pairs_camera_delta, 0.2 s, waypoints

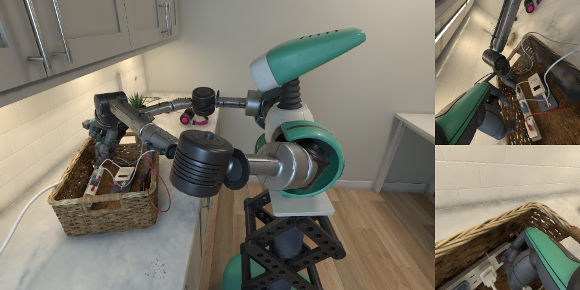R -461 89 952, -14 99 7, -69 -15 71, 0, tips 21 43 81, 18 42 122, 6 43 74, -10 41 66, -23 39 60. L -355 18 764, -35 87 34, 33 46 -82, 17, tips 15 -25 124, 15 -69 125, 6 -43 74, -10 -40 66, -22 -39 59. Base. Camera 1494, 1 -88 -47

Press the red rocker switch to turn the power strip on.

R: position x=-2 y=+9 z=-1 rotation rx=+0.0 ry=+0.0 rz=-0.3 thumb thumb_x=+0 thumb_y=+2 thumb_z=+0 index index_x=-1 index_y=+7 index_z=+3 middle middle_x=+0 middle_y=+0 middle_z=+0 ring ring_x=+0 ring_y=+0 ring_z=+0 little little_x=+0 little_y=+0 little_z=+0 | L: position x=-3 y=+2 z=+0 rotation rx=+0.1 ry=+0.1 rz=-0.1 grip=-1 thumb thumb_x=+0 thumb_y=+0 thumb_z=+0 index index_x=+0 index_y=+0 index_z=+0 middle middle_x=+0 middle_y=+0 middle_z=+0 ring ring_x=+0 ring_y=+0 ring_z=-1 little little_x=+1 little_y=+0 little_z=-1 | base forward=+0 left=+0 turn_left=+0.0
